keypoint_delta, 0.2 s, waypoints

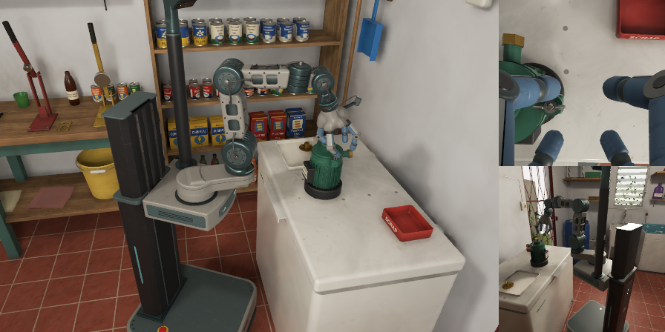R 323 661 1153, 37 93 4, -47 22 -85, 62, tips 0 -41 157, 40 0 158, 0 40 158, -40 0 158. Base. Camera 927, 0 54 84, 100 -1 0

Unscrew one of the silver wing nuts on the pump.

R495498525495503496495502506t500500500i500500500m500500500r500500500 B500500500
